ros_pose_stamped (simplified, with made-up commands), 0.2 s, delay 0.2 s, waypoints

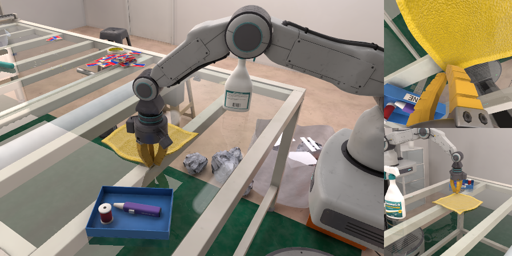R 583 167 793, 0 0 -100, -20 -98 0, 1. Camera 164 684 1338, 42 -73 -54, -86 -51 3
pose: {position: {x: 0.5832, y: 0.1675, z: 0.7927}, orientation: {x: 0.995, y: -0.102, z: 0.000, w: 0.001}}
gripper: {position: 0.0009}

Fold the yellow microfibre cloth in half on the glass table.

pose: {position: {x: 0.5294, y: 0.1244, z: 0.8039}, orientation: {x: 1.000, y: 0.019, z: 0.001, w: 0.001}}
gripper: {position: 0.0014}
